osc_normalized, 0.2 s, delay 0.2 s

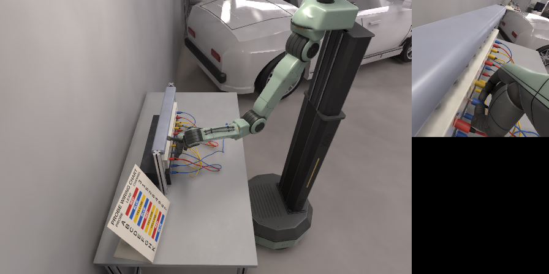R 687 95 966, 38 2 -92, -15 -99 -8, 0, tips 23 41 128, 25 67 131, 8 54 76, -14 52 67. Base. Camera 651 1068 1977, -9 -72 -68, -99 13 -1

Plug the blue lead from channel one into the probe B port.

[0.007, 0.002, -0.001, 0.000, 0.000, 0.000, 1.00, 0.004, 0.016, -0.005, 0.003, -0.015, -0.011, 0.000, 0.000, 0.000, 0.000, 0.000, 0.000, 0.000, 0.000, 0.000]
